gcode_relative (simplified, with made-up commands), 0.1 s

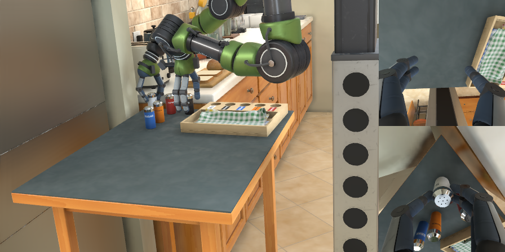R 683 -344 69, 0 0 -100, -64 -77 0, 30, tips 0 -24 145, 12 23 147, -12 23 147. L 360 49 162, 0 -8 -100, -6 -100 8, 92, tips 0 55 146, 12 -53 147, -12 -54 147. Base. Camera -188 1393 525, 37 -88 -29, -93 -36 -9

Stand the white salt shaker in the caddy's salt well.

T1 G91 G1 X0.3 Y0.0 Z8.5 A0.0 B0.0 C0.0 S15.0
T2 G91 G1 X0.0 Y0.0 Z0.0 A0.0 B0.0 C0.0 S92.0
